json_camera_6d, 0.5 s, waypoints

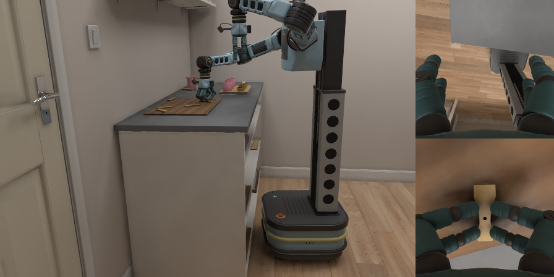R -8 -201 1983, 4 96 28, 57 -25 78, 11, tips 19 -13 108, 19 14 108, -19 14 108, -19 -13 108. L 136 -351 1510, 4 96 27, 6 -27 96, 112, tips 19 66 131, 19 -66 131, -19 -66 131, -19 66 131. Base. Camera 1171, -4 -96 -27
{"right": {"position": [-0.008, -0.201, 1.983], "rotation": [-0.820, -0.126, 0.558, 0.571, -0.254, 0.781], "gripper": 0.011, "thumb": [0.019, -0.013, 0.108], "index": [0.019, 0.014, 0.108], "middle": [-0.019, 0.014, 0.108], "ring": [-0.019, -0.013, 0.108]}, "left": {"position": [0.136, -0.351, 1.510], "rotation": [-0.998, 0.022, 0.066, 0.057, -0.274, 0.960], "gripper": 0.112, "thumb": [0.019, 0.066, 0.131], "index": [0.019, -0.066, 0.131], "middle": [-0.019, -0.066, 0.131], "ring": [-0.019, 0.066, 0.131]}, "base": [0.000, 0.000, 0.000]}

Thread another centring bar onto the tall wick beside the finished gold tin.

{"right": {"position": [-0.006, -0.218, 1.998], "rotation": [-0.695, -0.171, 0.699, 0.718, -0.227, 0.659], "gripper": 0.000, "thumb": [0.019, -0.011, 0.107], "index": [0.019, 0.009, 0.105], "middle": [-0.019, 0.009, 0.105], "ring": [-0.019, -0.009, 0.105]}, "left": {"position": [0.136, -0.351, 1.510], "rotation": [-0.998, 0.022, 0.066, 0.057, -0.274, 0.960], "gripper": 0.112, "thumb": [0.019, 0.066, 0.131], "index": [0.019, -0.066, 0.131], "middle": [-0.019, -0.066, 0.131], "ring": [-0.019, 0.066, 0.131]}, "base": [0.000, 0.000, 0.000]}
